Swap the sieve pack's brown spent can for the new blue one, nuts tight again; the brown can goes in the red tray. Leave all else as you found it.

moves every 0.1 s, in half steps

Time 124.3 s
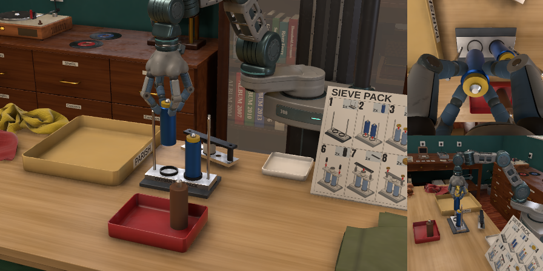C523 R476636620501600500541500409037t500472656i528500656m500528656r473500656e519562677

R500584500e488518496
R499576502e489516495
R500556500e492512494
R502536501e495508497
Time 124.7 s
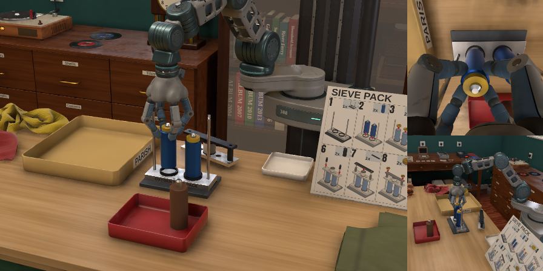C523 R475652620501600500541500409037t500472656i528500656m500528656r473500656e517566676

R502522501e497506498
R500516500
R500508500
R500502500
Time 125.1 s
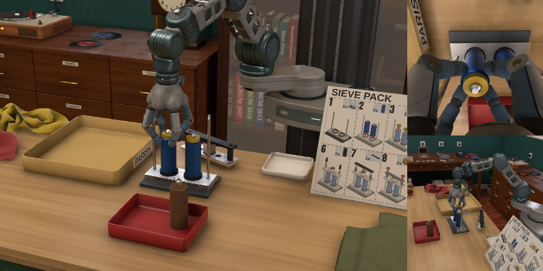C523 R476656620501600500541500409037t500472656i528500656m500528656r473500656e516567675

hold
hold
R500502500500498500500t500514494i477500489m500477489r523500489
R500502500500496500500t500501500i499500500m500500499r500500499
R500502500500494500500t500498500i502500500m500502500r498500500
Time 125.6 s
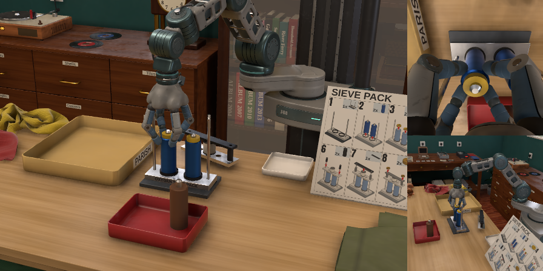C523 R476656620500600500542500409038t500471656i529500656m500528656r472500656e516567675

R500500500t500496500i504500500m500504500r496500500
R500486500500498500500t500489500i511500500m500511500r489500500
R500468500t500474500i526500500m500527500r473500500
R500442500t500476501m500525501r475500501
